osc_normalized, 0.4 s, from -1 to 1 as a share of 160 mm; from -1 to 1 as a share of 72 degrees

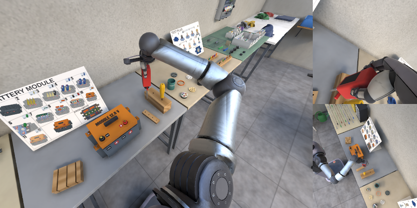R 486 -406 295, 1 0 -100, 82 -58 1, 36, tips 13 14 104, 18 62 105, 4 63 105, -10 63 102. Base. Head -48 49. Camera 103 -62 645, 44 -49 -75, -75 -66 0

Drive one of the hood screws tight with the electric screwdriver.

[-0.138, 0.321, 0.066, -0.002, 0.001, 0.458, 0.48, 0.000, 0.000, 0.000, 0.000, 0.000, 0.000, 0.000, 0.000, 0.000, 0.000, 0.000, 0.000, 0.000, 0.000, 0.000, 0.000, 0.000]
